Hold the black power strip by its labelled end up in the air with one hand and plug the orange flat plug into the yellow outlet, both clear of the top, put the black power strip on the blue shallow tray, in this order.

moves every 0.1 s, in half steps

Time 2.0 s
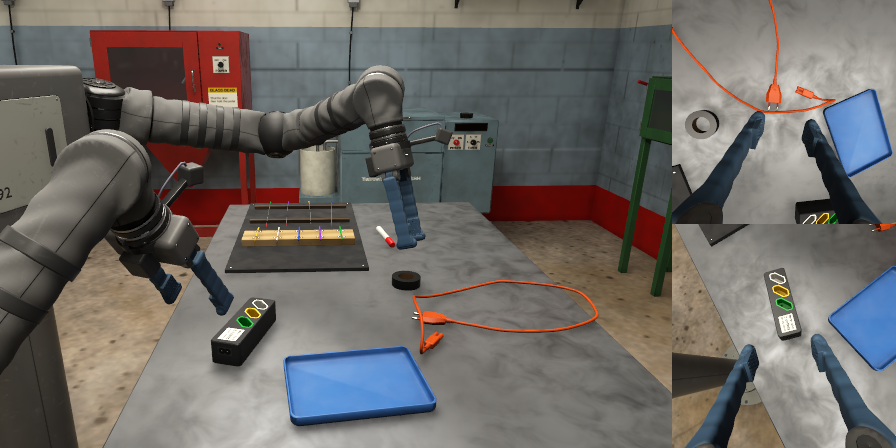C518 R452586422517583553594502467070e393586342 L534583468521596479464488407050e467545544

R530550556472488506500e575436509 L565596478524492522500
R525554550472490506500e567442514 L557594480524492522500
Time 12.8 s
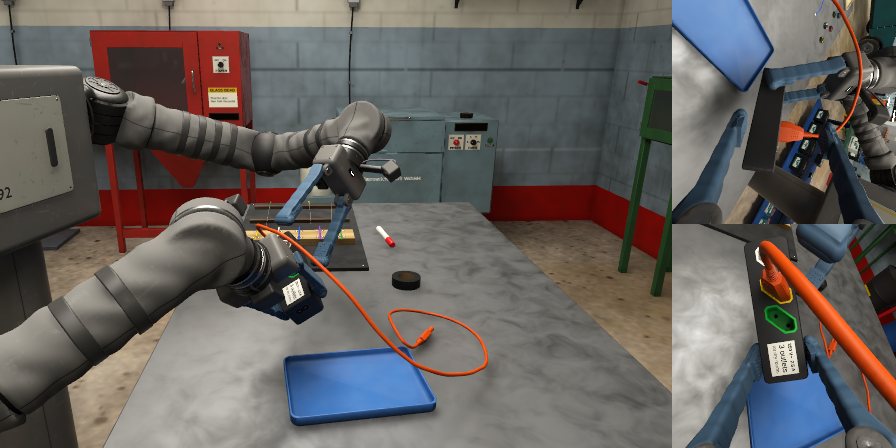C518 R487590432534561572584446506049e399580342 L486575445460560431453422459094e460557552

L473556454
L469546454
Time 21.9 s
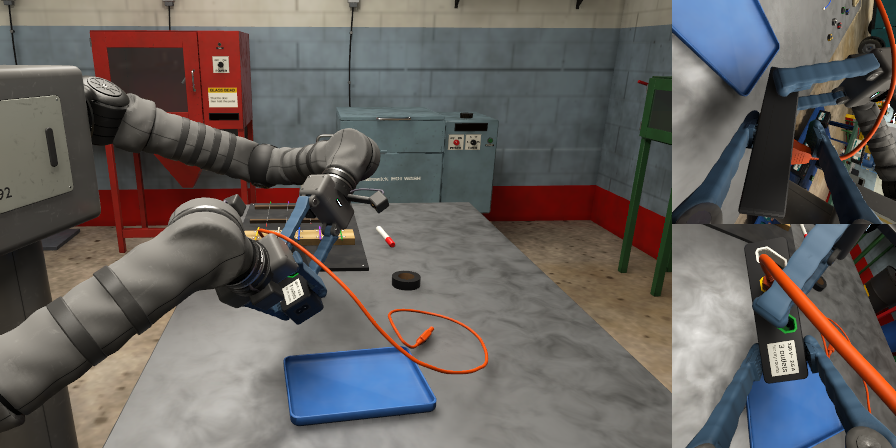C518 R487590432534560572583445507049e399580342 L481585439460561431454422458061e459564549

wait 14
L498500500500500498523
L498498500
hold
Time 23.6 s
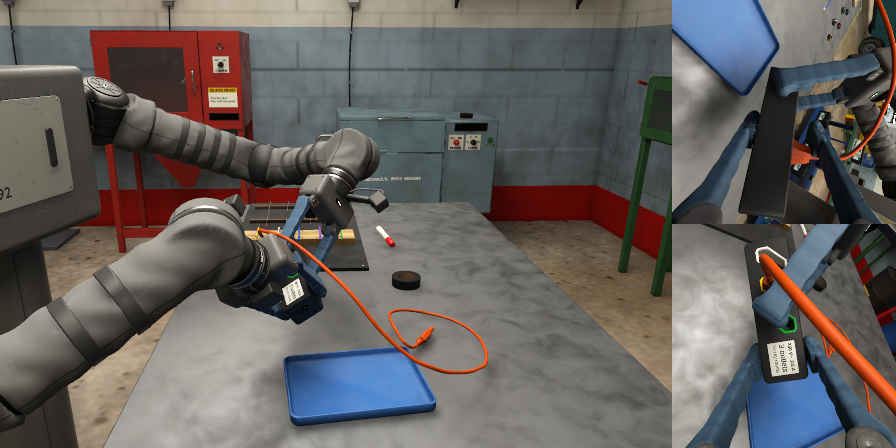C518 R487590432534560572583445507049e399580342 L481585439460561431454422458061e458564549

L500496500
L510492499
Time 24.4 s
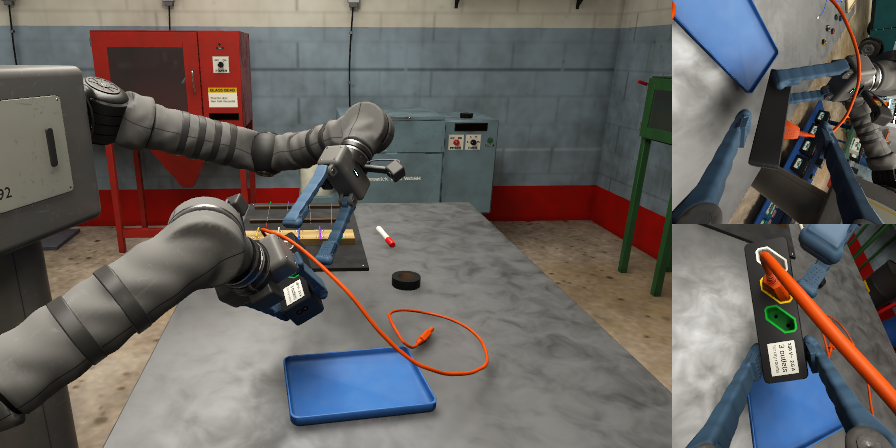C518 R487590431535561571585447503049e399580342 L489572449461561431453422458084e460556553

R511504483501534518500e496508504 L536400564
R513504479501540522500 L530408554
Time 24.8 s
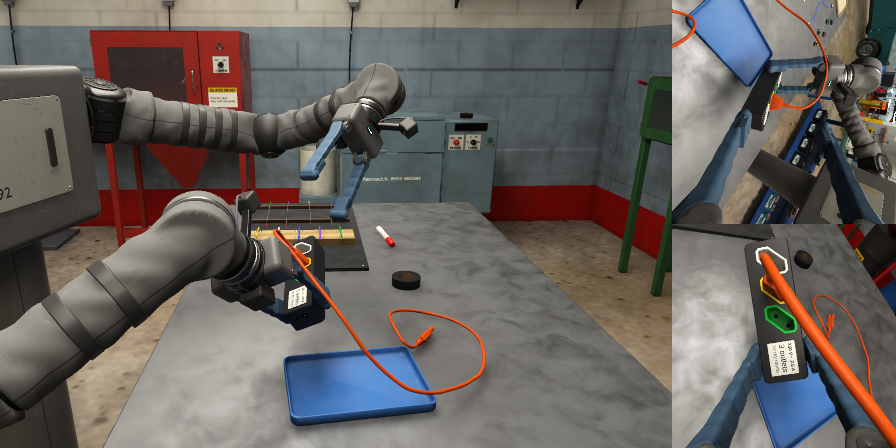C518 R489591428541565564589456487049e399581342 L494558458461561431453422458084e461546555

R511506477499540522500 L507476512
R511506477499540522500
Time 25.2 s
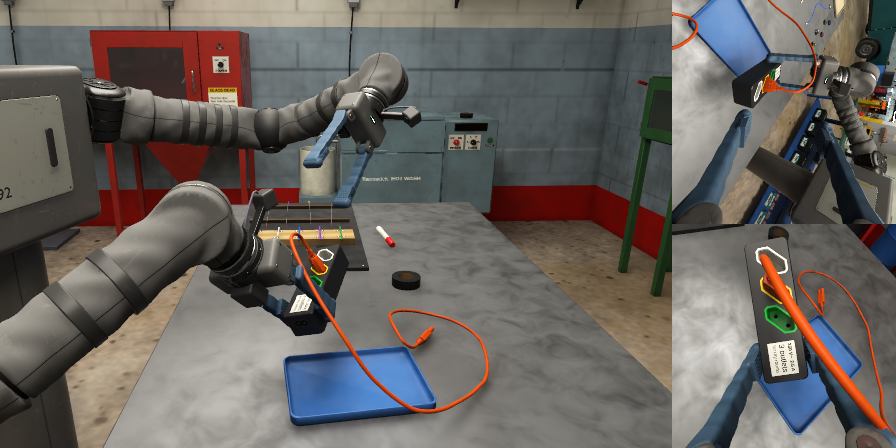C518 R491593424547572552588469463049e400579342 L496553461461561431453422458084e462544555

R511510479501542522500
R511510479501542522500e520478503
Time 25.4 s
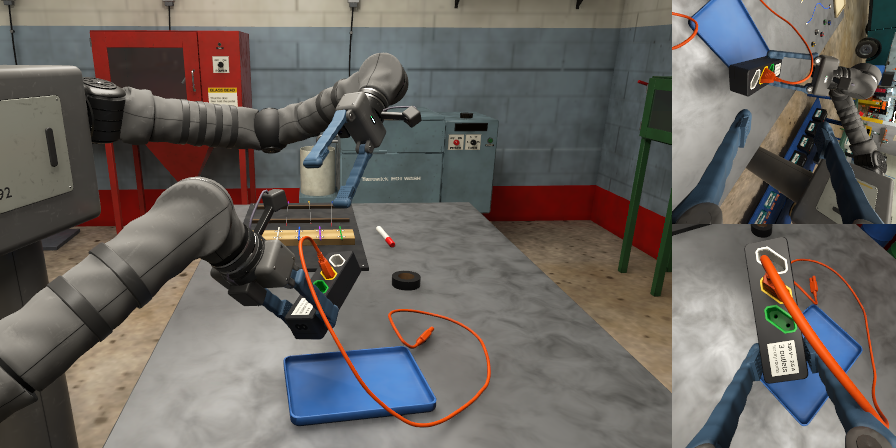C518 R492593423548574547585474454049e402579343 L496553461460561431453422458084e462544555

R511510479499542522500e526460492
R511510477499542522500e527446484
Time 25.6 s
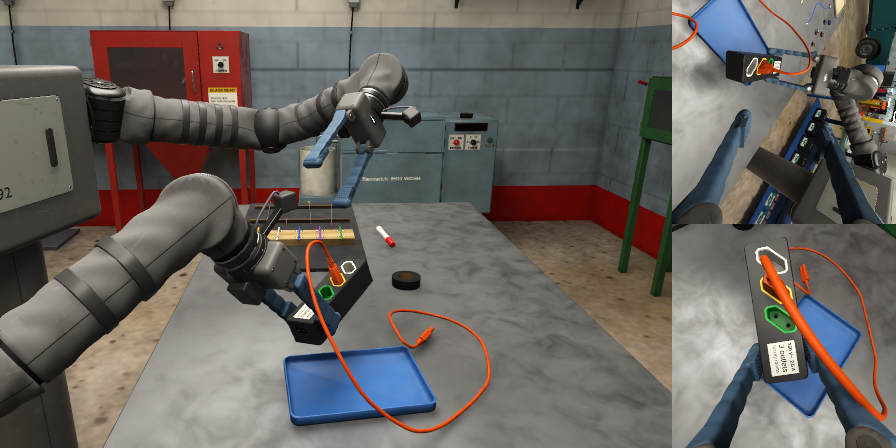C518 R493595420549578540579481441049e404576343 L496553461460561431453422458084e462544555

R509512477499540522500e529440484
R509514477501540522500e529438486
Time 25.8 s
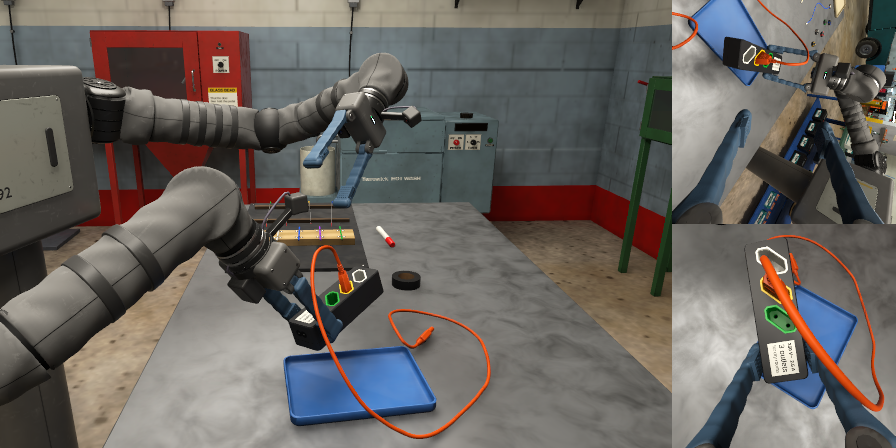C518 R494596419548581533572486432049e406571342 L496554461460561431453422458084e462544555

R509516479501540522500e528446494
R509518479501542522500e528448498
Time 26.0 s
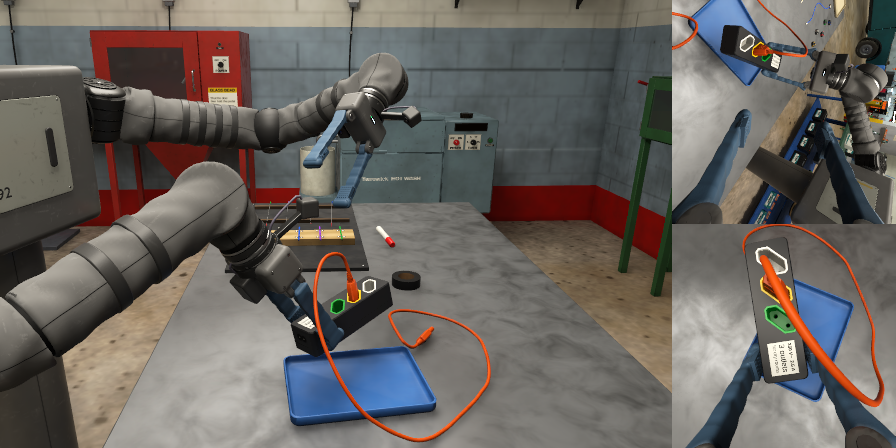C518 R494597417546584528564491424049e409566341 L496554461460561431453422458084e462544555

R507520480501542522500e528458506
R507528482499542522500e527458508
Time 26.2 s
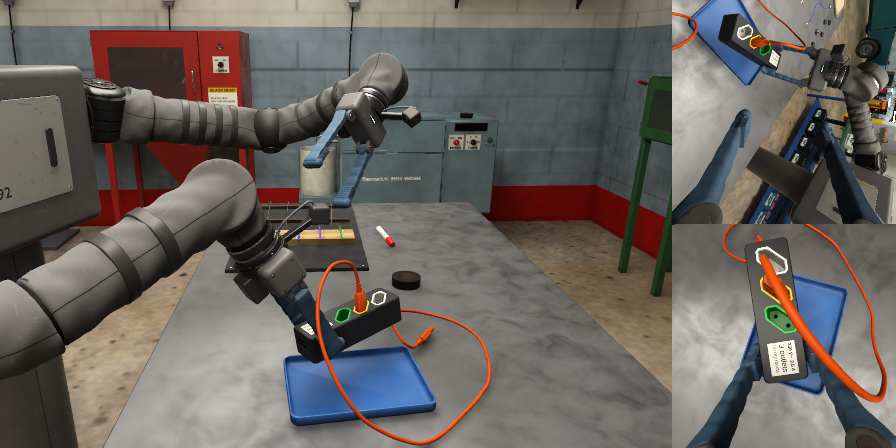C518 R495599415543587523554495416049e411562341 L496554461460561431453422458084e462544555

R505536484499540520500e525470512
R503542490499532518500e521476513
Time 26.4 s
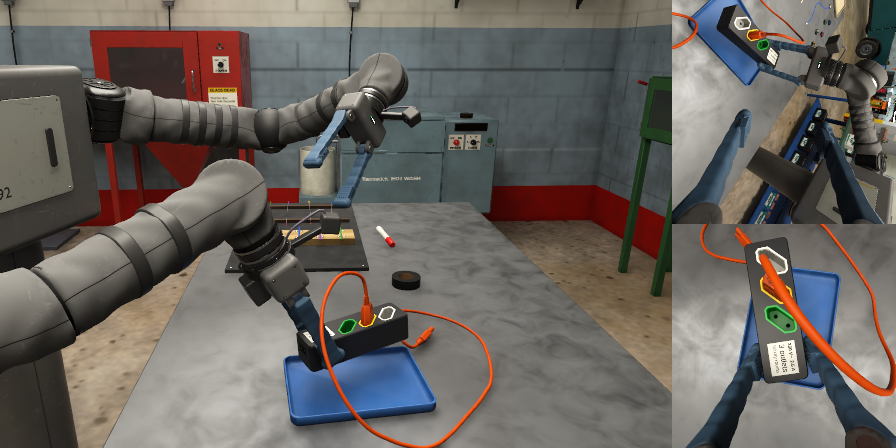C518 R495601414541589519546497411049e414559342 L496554461460561431453422458084e462544555

R502542494501524512500e513486509
R500530496500514506500e506490504
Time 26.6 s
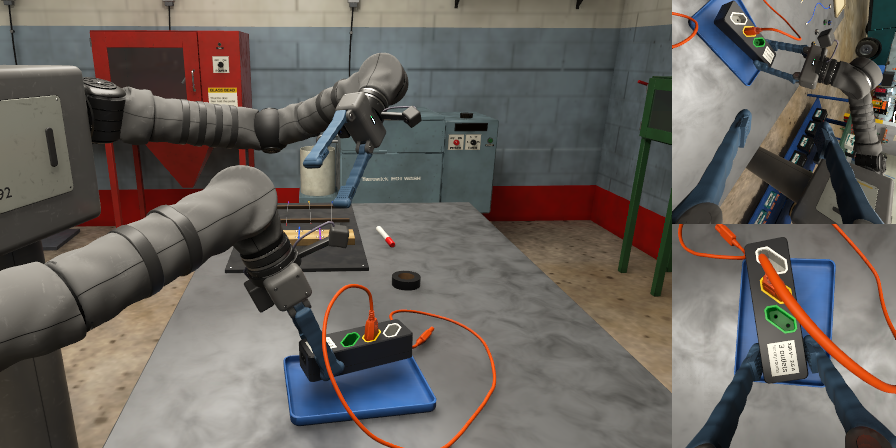C518 R496606413537592514536500407049e415557343 L496554461460561431453422458084e462544555

hold
hold
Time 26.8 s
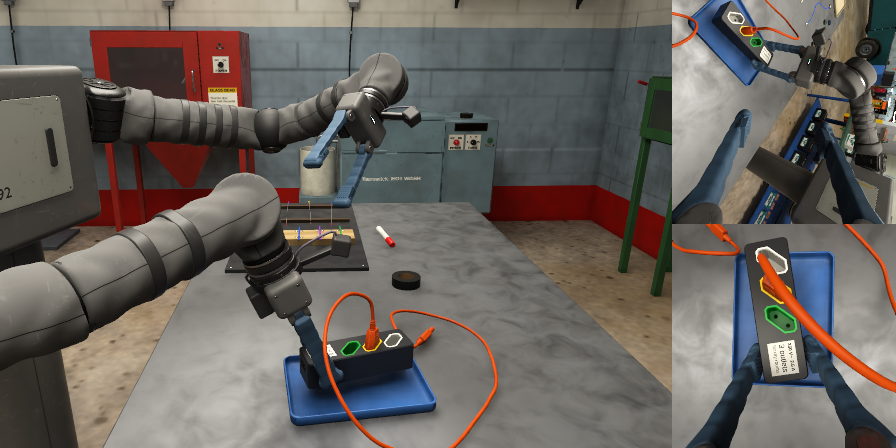C518 R496608413536592513533500406049e416557343 L496553461460561431453422458084e462544555

hold
R500508500
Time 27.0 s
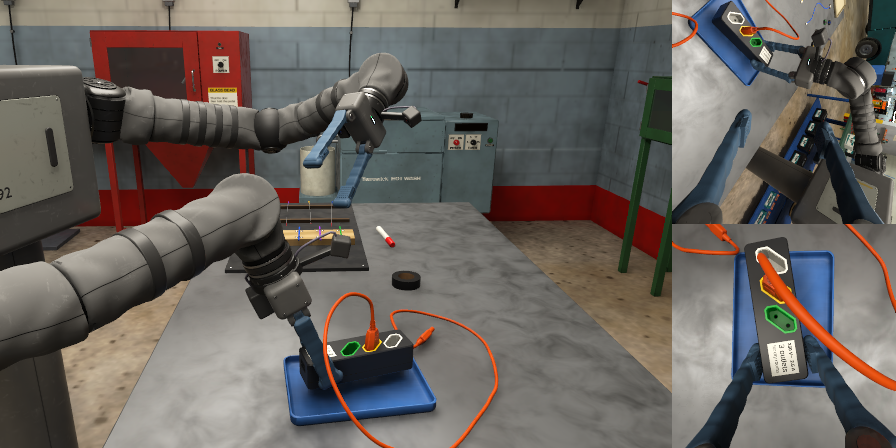C518 R496608413536592513533500406049e415557343 L496554461460561431453422458084e462544555

R500518500
R500526500
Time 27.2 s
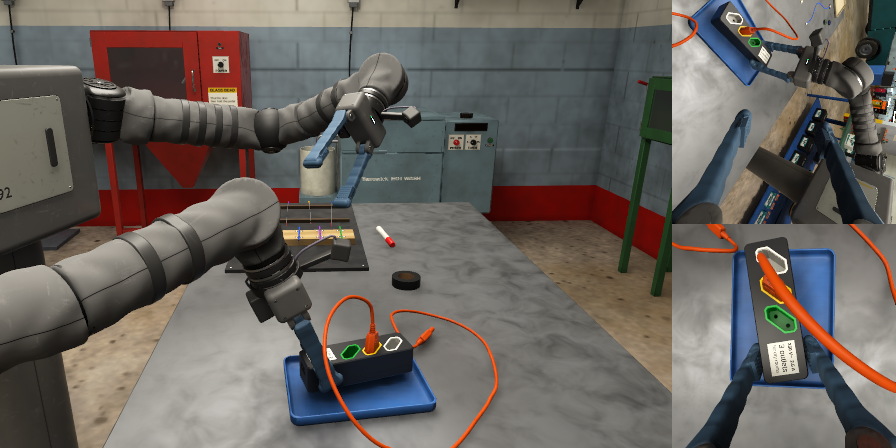C518 R496610413536592513533500406049e415558343 L496553461460561431453422458084e462544555

R500524500
R500520500
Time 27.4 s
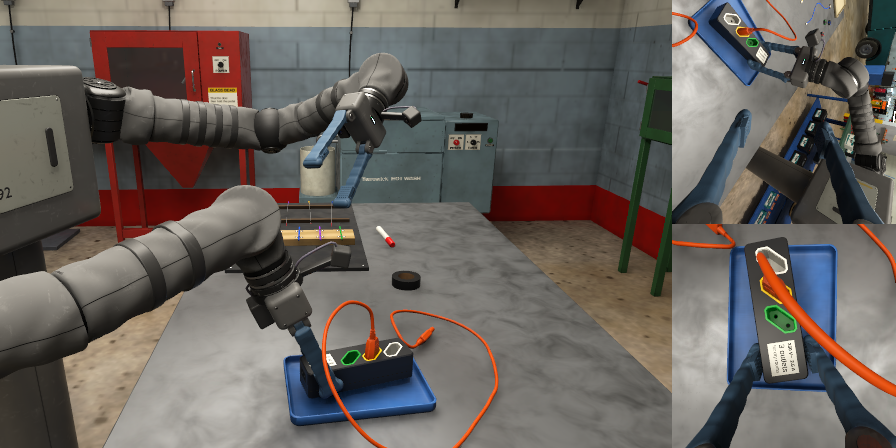C518 R496612413536592513533500406049e415559343 L496554461460561431453422458084e462544555

R500514500
R500508500
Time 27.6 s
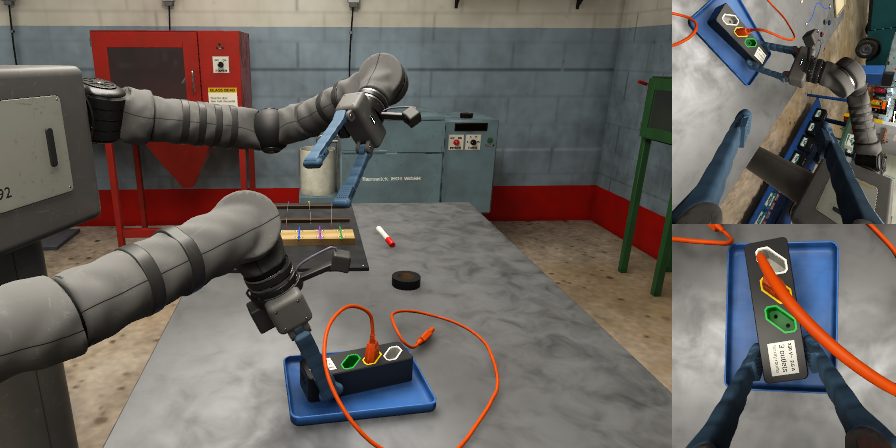C518 R496613413536592513533500406049e415560344 L496554461460561431453422458084e462544555

hold
R500500500
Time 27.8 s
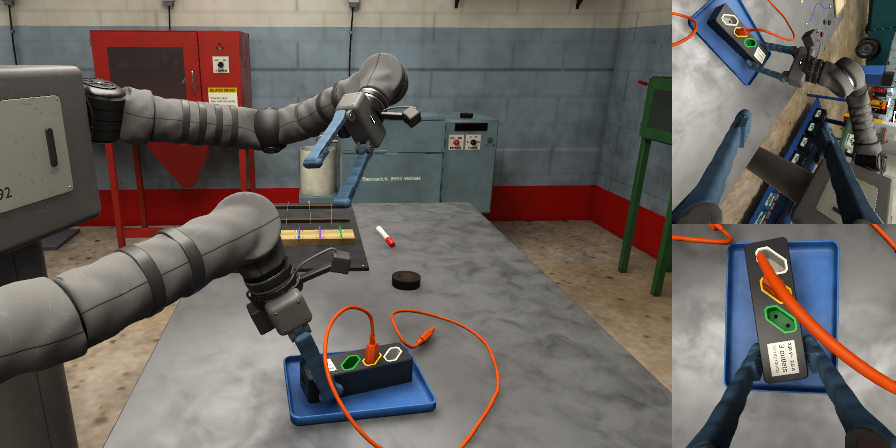C518 R496614413536592513533500406049e415560344 L496554461460561431453422458084e462544555

hold
hold
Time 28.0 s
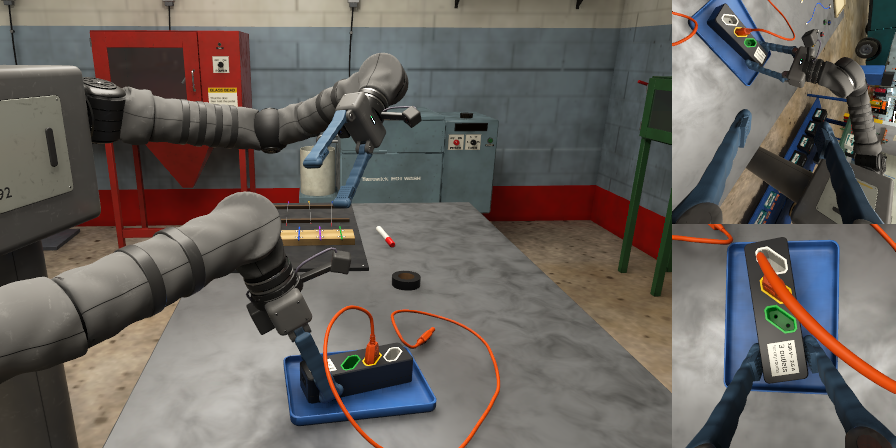C518 R496614413536592513533500406049e415560344 L496554461460561431453422458084e462544555

hold
R500500500500500500521
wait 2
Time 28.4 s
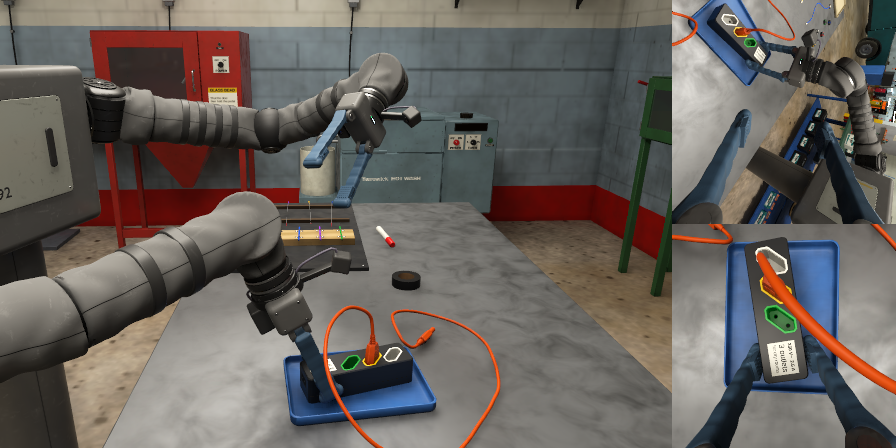C518 R496614413536592513533500406049e415560344 L496554461460561431453422458084e462544555

hold
hold
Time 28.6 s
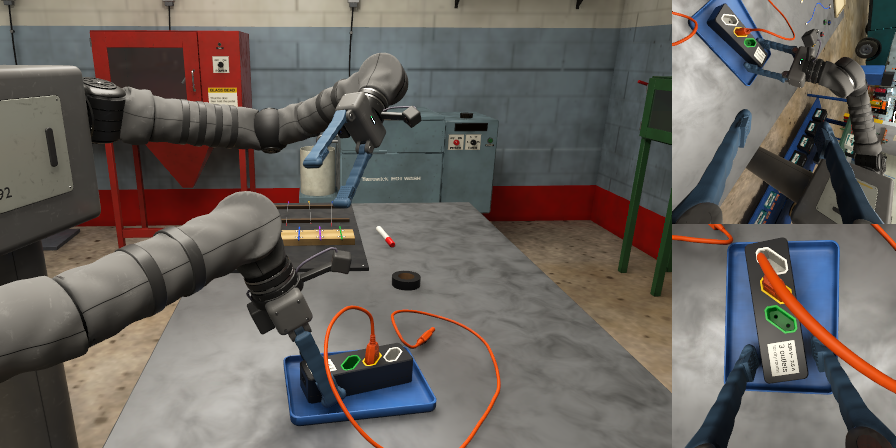C518 R496613413536592513533500406070e415560344 L496553461460561431453422458084e462544555

hold
R498492498
R492480497
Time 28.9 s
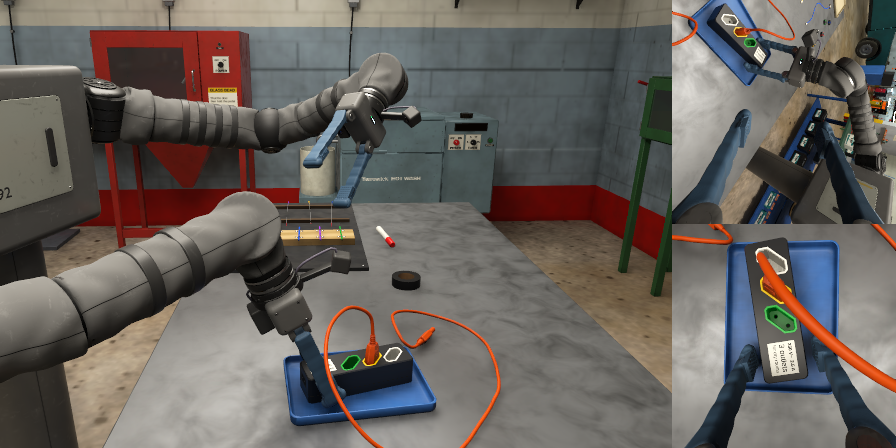C518 R496613413536592513533500406070e415560344 L496553461460561431453422458084e462544555

R486460495500500500516
R478444493
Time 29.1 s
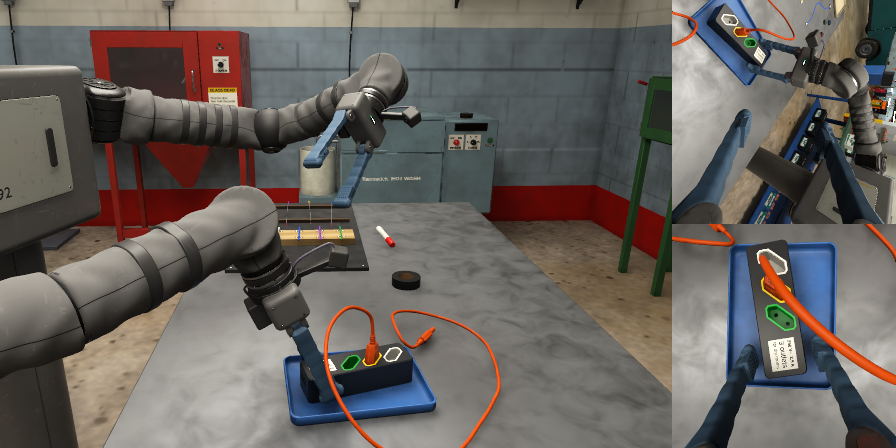C518 R495611412536592513533500406070e414558343 L496553461460561431453422458084e462544555

R473432490
R469422488
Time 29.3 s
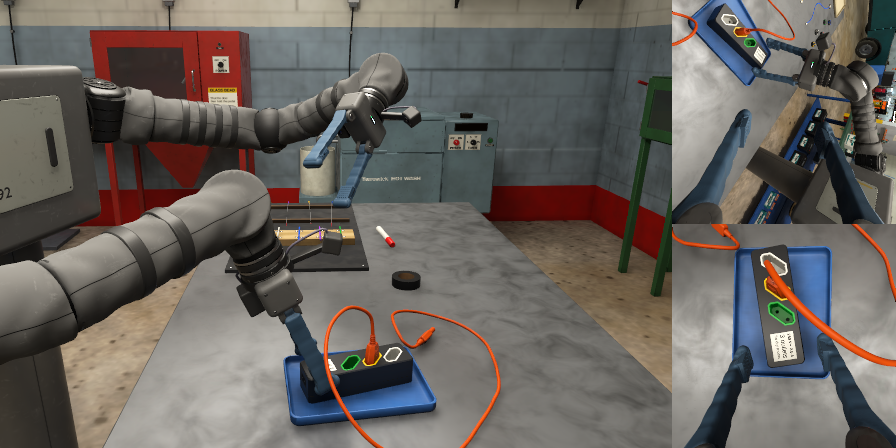C518 R492605411537592513533500406086e414555340 L496553461460561431453422458084e462544555

R469424488
R473430490
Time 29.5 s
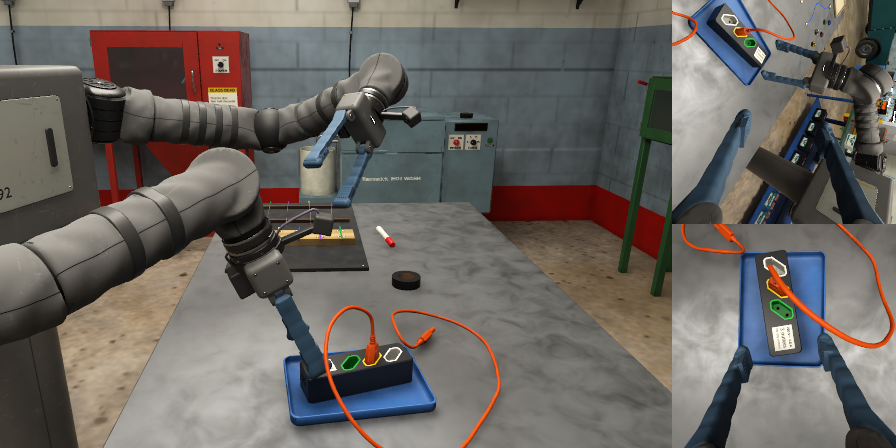C518 R490598410537592513533500406086e413551338 L496553461460561431453422458084e462544555

R480450493
R488472497
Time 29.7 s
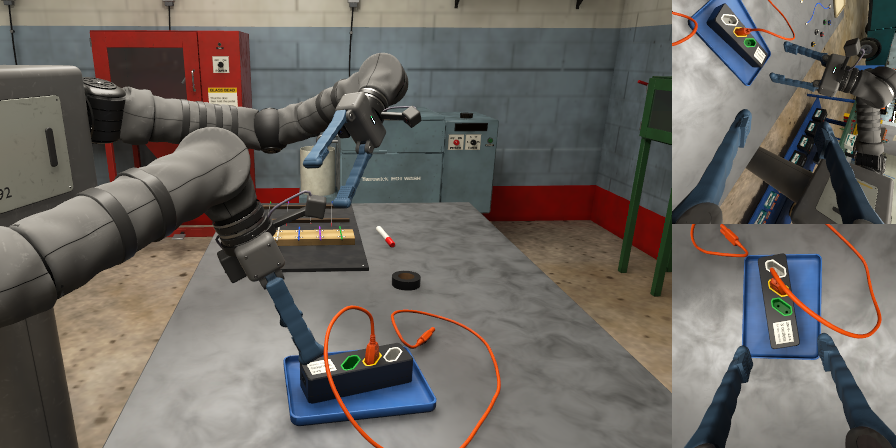C518 R488593410537592513533500406086e413548337 L496553461460561431453422458084e462544555

hold
R500498500
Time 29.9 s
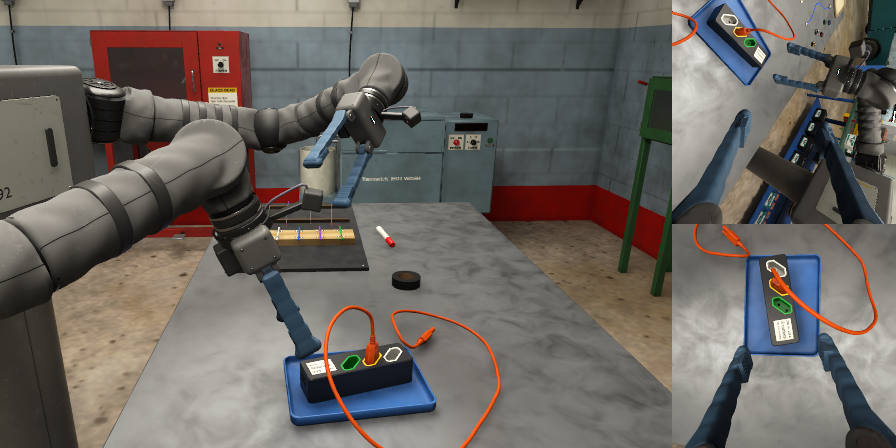C518 R487592410537592513533500406086e413548336 L496554461460561431453422458084e462544555

hold
hold
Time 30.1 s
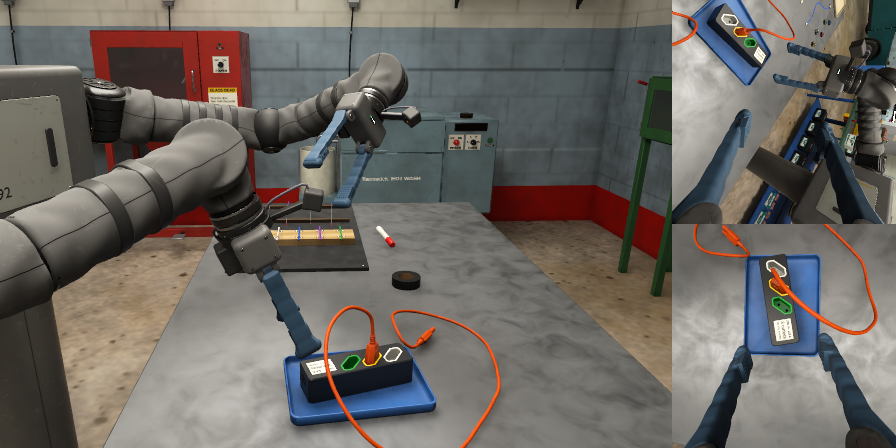C518 R487592410536592513533500406086e413547336 L496554461460561431453422458084e462544555

hold
hold
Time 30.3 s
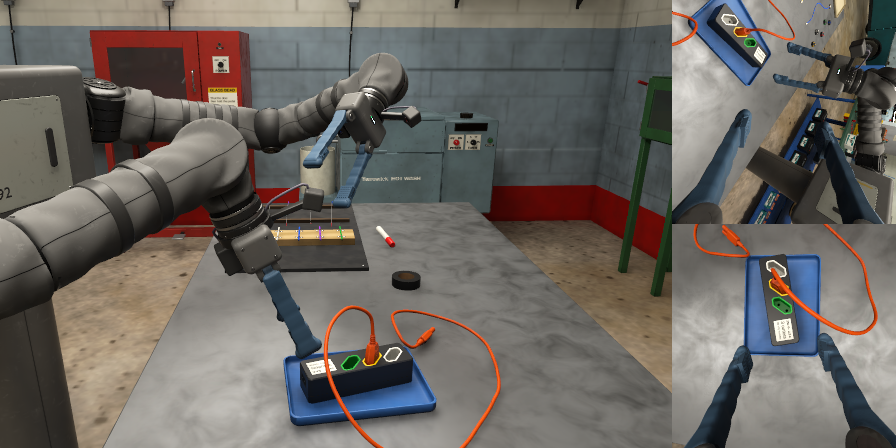C518 R487592410536592513533500406086e413547336 L496554461460561431453422458084e462544555

hold
hold
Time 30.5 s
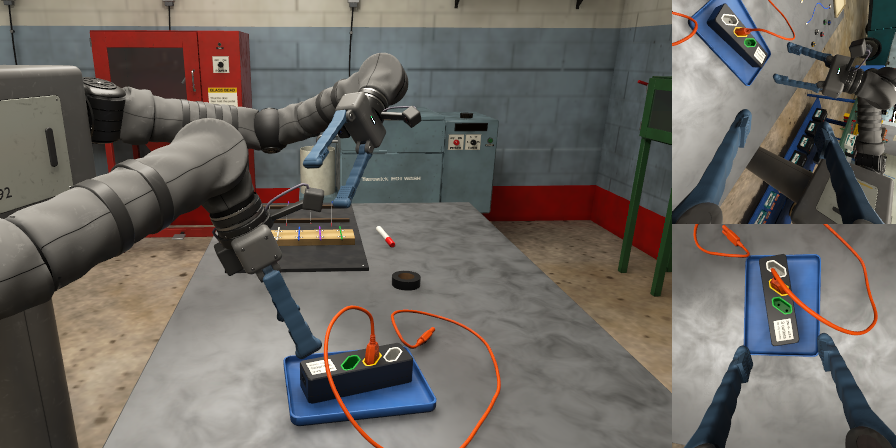C518 R487592410536592513533500406086e413547336 L496553461460561431453422458084e462544555

hold
hold
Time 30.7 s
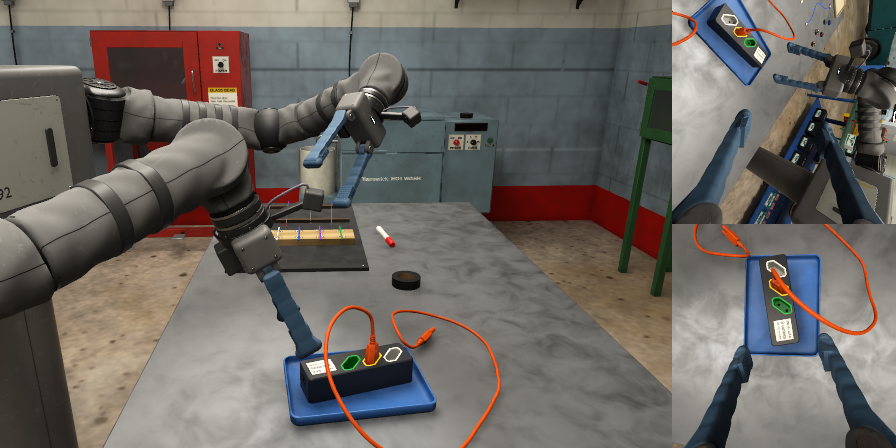C518 R487592410536592513533500406086e413547336 L496553461460561431453422458084e462544555

done
